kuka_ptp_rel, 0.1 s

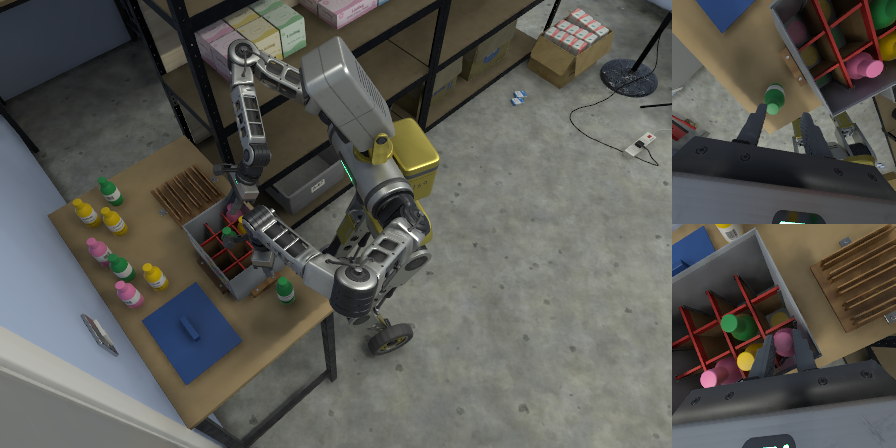R joints 120 42 -123 131 -116 64 -88, 428 -141 129, 53 3 -85, 7 -100 0, 25. L joints 125 35 -114 113 -64 78 -140, 381 120 190, 0 0 -100, -48 -88 0, 47. Torso joints 416. Base. Camera 423 713 1295, -19 -49 -85, -92 38 -2

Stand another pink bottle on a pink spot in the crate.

R: PTP_REL {A1 -0.16, A2 -0.03, A3 -0.07, A4 -0.12, A5 -0.17, A6 -0.08, A7 0.01}
R: GRIP(21.0)
L: PTP_REL {A1 -0.03, A2 -0.01, A3 -0.01, A4 -0.06, A5 0.00, A6 0.00, A7 -0.05}
